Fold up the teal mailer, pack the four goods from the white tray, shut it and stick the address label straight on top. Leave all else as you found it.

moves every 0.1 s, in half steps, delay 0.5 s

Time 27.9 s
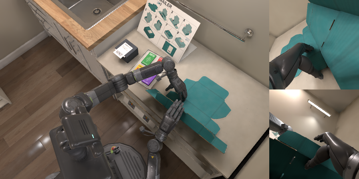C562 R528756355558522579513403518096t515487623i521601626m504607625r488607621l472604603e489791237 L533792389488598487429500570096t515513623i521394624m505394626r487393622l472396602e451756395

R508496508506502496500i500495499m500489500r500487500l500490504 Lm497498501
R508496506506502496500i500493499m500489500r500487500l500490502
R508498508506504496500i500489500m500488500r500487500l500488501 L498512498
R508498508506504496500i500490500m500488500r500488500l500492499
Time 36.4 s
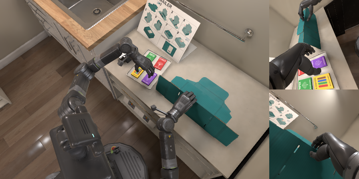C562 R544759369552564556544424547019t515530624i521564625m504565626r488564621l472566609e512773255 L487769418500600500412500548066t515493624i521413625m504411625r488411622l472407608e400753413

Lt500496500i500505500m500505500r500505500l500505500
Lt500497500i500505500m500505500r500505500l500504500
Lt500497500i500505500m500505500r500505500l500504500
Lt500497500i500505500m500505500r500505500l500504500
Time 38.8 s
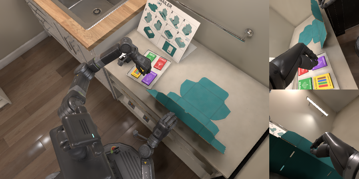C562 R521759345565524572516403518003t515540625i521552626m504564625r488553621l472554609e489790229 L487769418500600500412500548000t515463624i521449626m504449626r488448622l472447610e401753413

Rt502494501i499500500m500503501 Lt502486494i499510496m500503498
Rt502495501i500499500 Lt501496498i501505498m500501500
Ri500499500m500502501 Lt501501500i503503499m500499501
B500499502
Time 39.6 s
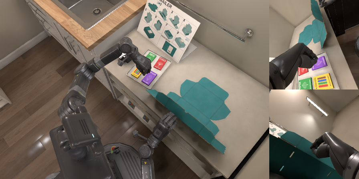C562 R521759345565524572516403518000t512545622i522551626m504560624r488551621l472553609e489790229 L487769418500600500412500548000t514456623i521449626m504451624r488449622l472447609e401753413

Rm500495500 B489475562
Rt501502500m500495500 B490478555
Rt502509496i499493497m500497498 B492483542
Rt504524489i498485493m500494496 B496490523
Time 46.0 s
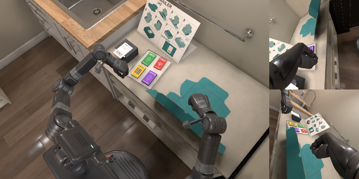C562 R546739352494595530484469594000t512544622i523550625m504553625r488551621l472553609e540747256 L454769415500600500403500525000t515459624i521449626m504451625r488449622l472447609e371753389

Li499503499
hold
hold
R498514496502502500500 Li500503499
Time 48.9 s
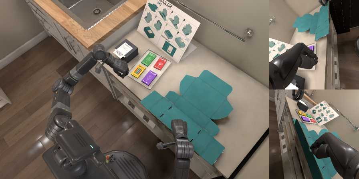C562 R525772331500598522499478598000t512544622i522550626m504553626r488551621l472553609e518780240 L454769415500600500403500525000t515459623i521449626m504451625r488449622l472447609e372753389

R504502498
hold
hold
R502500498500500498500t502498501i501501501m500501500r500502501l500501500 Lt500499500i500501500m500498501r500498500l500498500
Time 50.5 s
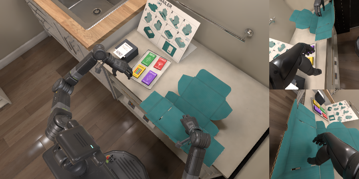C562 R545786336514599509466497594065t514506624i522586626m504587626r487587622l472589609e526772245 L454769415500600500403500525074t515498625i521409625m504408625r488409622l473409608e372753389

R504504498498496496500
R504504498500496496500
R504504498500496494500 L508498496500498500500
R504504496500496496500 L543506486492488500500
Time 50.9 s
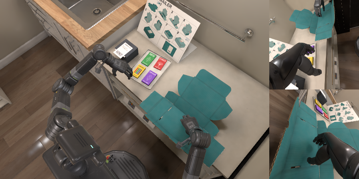C562 R546788336516598508463498593065t515507624i521587625m504587626r487587622l472589609e527772244 L454769415500600500403500525075t515498625i521409625m504408625r487408622l473407608e372753389

R504502496498496496500 L585516476484478501500
R504504498500496496500 L613522471480472499500
R506504498500496496500 L619522471480470499500
R504504498500496496500 L615522469480470499500
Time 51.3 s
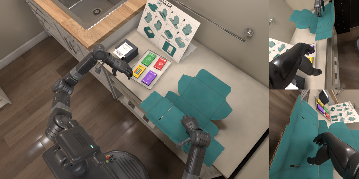C562 R547789336519598508461500592065t515507624i521587625m504587626r487587622l472589609e527772245 L454769415500600500403500525075t515498625i521409625m504408625r487408622l473407608e372753389

R502504498498496496500 L617522469480468499500
R502510498 L617524469480468499500
R500518498 L615524469480468499500
R500524498 L615524469480470499500
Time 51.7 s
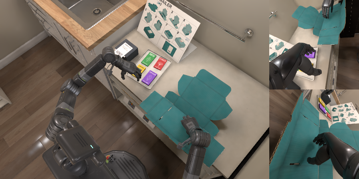C562 R548790336522597508458502591065t515507624i521587625m504587626r487587622l472589609e527771244 L470772410500599490401501511075t515498625i521409625m504408625r487408622l473407608e382757389

R498524498 L609522471482472499500
R500524496 L573514481488480499500
L534506493
hold
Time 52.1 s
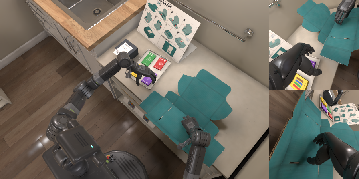C562 R549792335523597507456504590065t515507624i521587625m504587626r487587622l472589609e527771244 L493777404504597476400501490075t515498625i521409625m504408625r487408622l473407608e399761387

Ri501502501
hold
Ri502503501
hold
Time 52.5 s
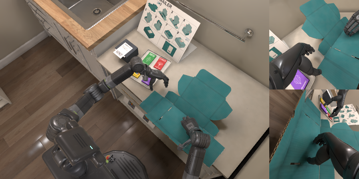C562 R548793336523597510456501590064t515507624i520585625m504587626r487587622l472589609e526772244 L510781399508594467403500475075t515498625i521409625m504408625r487408622l473407608e415762383

Ri502504500 L502500502
hold
hold
Ri502504501
hold
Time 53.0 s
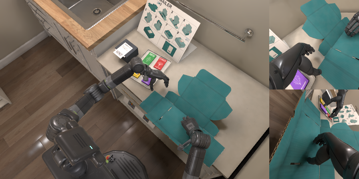C562 R548793336523597510456501590064t515507624i520585625m504587626r487587622l472589609e526772243 L510781399509594467403500474075t515498625i521409625m504408625r487408622l473407608e415763383

hold
Ri502505501 L512520494
L523542485
L531560479
L527554477
Ri502506500 L505532466
L480506453
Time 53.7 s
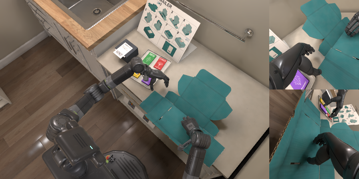C562 R548792336523597510456500590064t515507624i521586625m504587626r487587622l472589609e526772243 L510781399509594467403500474075t515498625i521409625m504408625r487408622l473407608e415763383

Ri502506499 L470478447
L473462441
L487456436
L501458432i501500500
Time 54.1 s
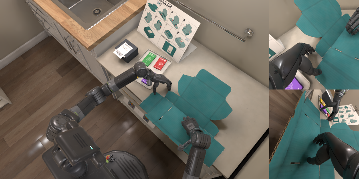C562 R549792336522597511456500590064t515507624i521586626m504587626r487587622l472589609e526772243 L515790396509594467403500474075t515498625i521409625m504408625r487408622l473407608e418766380

L517468431498498500500
L529478435500494502500
Ri502506501 L541488438514490505500
L548498442528490511500
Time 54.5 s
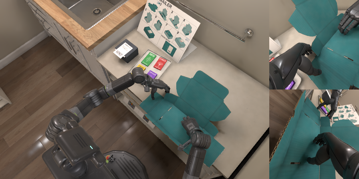C562 R549793336523597510456501590065t515507624i521586625m504587626r487587622l472589609e526772243 L511788386509594468403500474075t515498625i520408625m504408625r487408622l473407608e412770378

L552508450537486512500
L552518462535482515500
L553524472531476513500
L551528482524472511500
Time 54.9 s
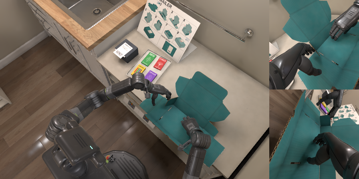C562 R549793336523597510456501590065t515507624i521587625m504587626r487587622l472589609e526772243 L514782372509594468404500471075t515498625i521408625m504408625r487408622l473407608e417771376

L544530492516470507500
L536528500508470504500
L520518505502480502500
L504502506498494498500
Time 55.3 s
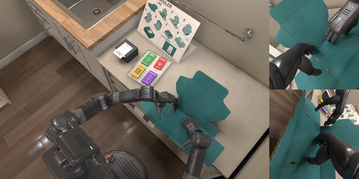C562 R549792335523597510456501590065t515507624i521587626m504587626r487587622l472589609e526772243 L523784364503599490408499461075t515498625i521409625m504408625r487408622l473407608e430769370

L485462519490518494500i500498500
Ri502505500 L471422535484534491500
L470400555479532487500
L481410561477516487500
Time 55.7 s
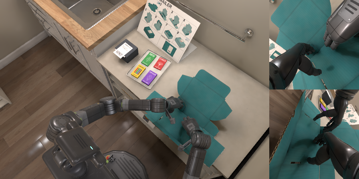C562 R549792335523597510456500590065t515507624i521587626m504587626r487587622l472589609e526772243 L530788362500600500416500446075t515498625i521409625m504408625r487408622l473407608e437768365

L492444544484504493500
L499474520
hold
L500498502
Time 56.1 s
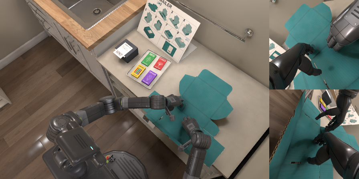C562 R549792335522597511456500590065t515507624i521587626m504587626r487587622l472589609e526772243 L529783365502600495413500451075t515498625i521408625m504408625r487408622l473407608e435767368

Ri501505499
hold
hold
L500500502
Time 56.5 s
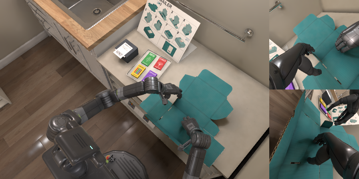C562 R549792335523597510456500590065t515507624i521587626m504587626r487587622l472589609e526772243 L527771373507599484409500458075t515498625i521408625m504408625r487408622l473407608e433762374

Ri502505501
hold
hold
L467492479509504484500
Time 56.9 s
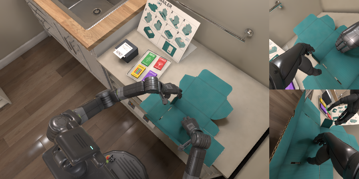C562 R549793335522597510456501590065t515507624i521587624m504587626r487587622l472589609e526772243 L527771373507599485409500458075t515498625i521408625m504408625r487408622l473407608e433762374

Ri502505501 L432482455521506469500
L405480438528508459500i500501500
L403484434530508457500e378560497
L403496438528510459500e367554488
L403508442528510459500e355552474
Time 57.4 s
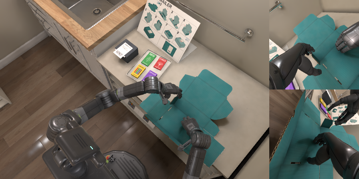C562 R549793335523597510456501590065t515507624i521587625m504587626r487587622l472589609e526772243 L527771373507599485409500458075t515498625i521408625m504408625r487408622l473407608e433762374

L406528452528508459500e334548457
L414552462526508461500
L447580480519506473500
L484598497
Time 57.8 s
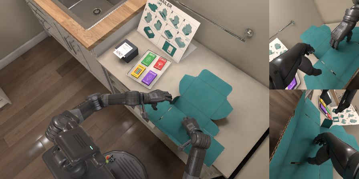C562 R549792335523597510456500590065t515507624i521587626m504587626r487587622l472589609e526772243 L511767362533594502412532465075t515498625i521408625m504408625r487408622l473407608e415773374

Ri502505500 L519574521502502498500
L540534538
L554496546
L562484541
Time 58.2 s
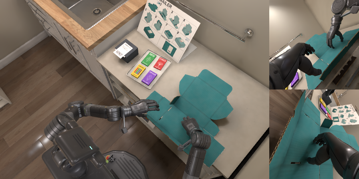C562 R549792335523597510456501590065t515507624i521587626m504587626r487587622l472589609e526772243 L495773354557581515422559478075t515498625i521409625m504408625r487408622l473407608e385782367

L567478527
L573478511t500499500
L574484493498500508500
L571490481495500514500t500498500e597492510
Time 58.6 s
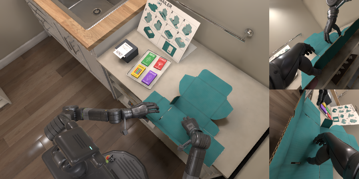C562 R549792335523597510456501590065t515507624i521587626m504587626r487587622l472589609e526772243 L500784359560579516424562480075t515498624i521409625m504408625r487408622l473407608e379784363

L563498469489504516500
L553504464481508515500t501497500
L536508458472514507500
L522510457468518499500
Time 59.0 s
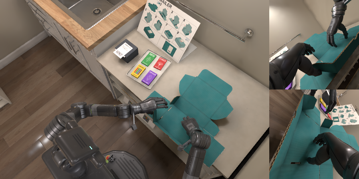C562 R548792335523597510456501590065t515507624i521587626m504587626r487587622l472589609e526772243 L511780362559579516424561480076t515500624i521409625m504408625r487408622l473407608e389783366

L510516458464520498500
Ri503505500 L502520462462518504500
L494524464466514511500
L491526468477508515500
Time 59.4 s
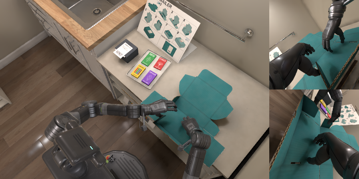C562 R549792335523597510456501590065t515507624i521587626m504587626r487587622l472589609e526772243 L523780355551586504416550478074t514498624i521409625m504408625r487408622l473407608e407781367

L491518478488504510500
L496502494498500504500t502501501
Ri502505500 L499462514522492497500t503504501
L495420530544482492500
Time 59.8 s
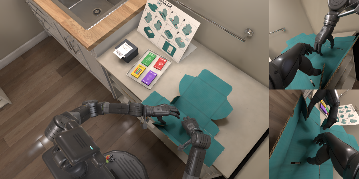C562 R549792335523597510456501590065t515507624i521587625m504587626r487587622l472589609e526772243 L523784346548585478413543477073t515497624i521409625m504408625r487408622l473407608e407780368

L479392523554476500500t501503500
L464400508546476510500t500501499
L470432499528484511500t499500499
L484470501512492507500
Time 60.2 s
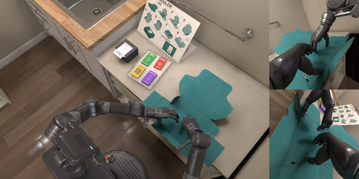C562 R549792335523597510456501590065t515507624i521587625m504587626r487587622l472589609e526772243 L522784344544587478411539477073t516496625i521409625m504408625r487408622l473407608e408780368

hold
Ri501504500
hold
hold
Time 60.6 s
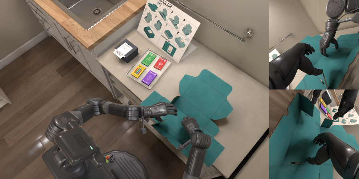C562 R549793335523597510456501590065t515507624i521587625m504587626r487587622l472589609e526772243 L518768347544589508413545477075t516499625i521409625m504408625r487408622l473407608e414778369

hold
L504500502
hold
hold
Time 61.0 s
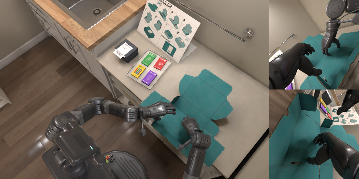C562 R549793335523597510456501590065t515507624i521587625m504587626r487587622l472589609e526772243 L516766348542590511413544477075t515498624i521409625m504408625r487408622l473407608e417776370

hold
L478498493512488490500t500496500i500503500m500503500r500502500l500502501
Ri502504501 L453496484523474481500t500494500i500505500m500505500r500508500l500504501
L439494477531466475500t500494500i500505500m500505500r500505500l500505501e468540461
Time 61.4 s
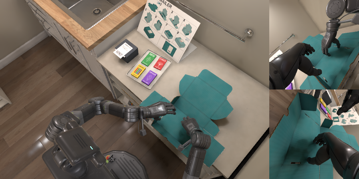C562 R549793335523597510456501590065t515507624i521587625m504587626r487587622l472589609e526772243 L517766348542590511413543477075t515498624i521409625m504408625r487408622l473407608e417776370

L437496479533464475500t500495500i500505500m500505500r500504500l500505501e468536463
L429516489539462470500t499495500i500505500m500505500r500504500l500505500e449530474
L420538499545460468500t500495500i500503500m500501500l500503500e423534473
L416562512549464464500t500485499i500508500m500504500e397526482
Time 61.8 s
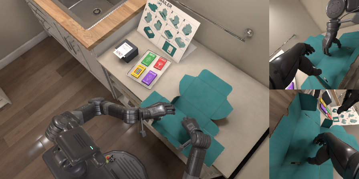C562 R549793335523597510456501590065t515507624i521587625m504587626r487587622l472589609e526772243 L515766347545588517416548475071t515496624i521410625m504410625r487409622l473408608e417777369

L421582521546472462500t500497500i500502500m500502500e390514491
L429602531542486462500t500503500i500499500e392494511
L437614537536502462500e407480522
L444618542524518463500e423470533
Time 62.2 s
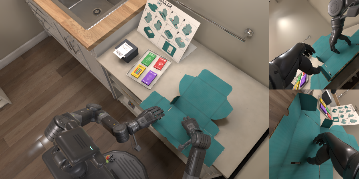C562 R549792335523597510456500590065t515507624i521587626m504587626r487587622l472589609e526772243 L502766345552571547434568470058t515489624i521417625m504416625r487416622l473415609e410784362

Ri503504500 L448618544512532463500e443466536
L450618546500544464500e465470531
L454616550490550462500e489480522
L464594540487544469500
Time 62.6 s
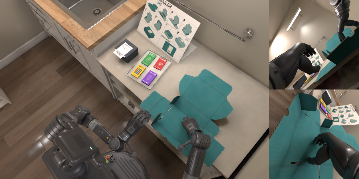C562 R549792335523597510456501590065t515507624i521587626m504587626r487587622l472589609e526772243 L488780350557540572458589484052t515486624i521419625m504418625r487418622l473415609e390787361

L481552523
Ri502505500 L496516508496508494500
hold
hold
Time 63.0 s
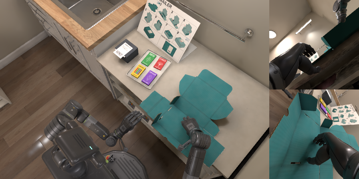C562 R549792335523597510457501590065t515507624i521587626m504587626r487587622l472589609e526772243 L477804359582515556483599498054t515488624i521418625m504418625r487418622l473415609e378780368

L521500519
L540500538
L552498554
L548496552500500502500
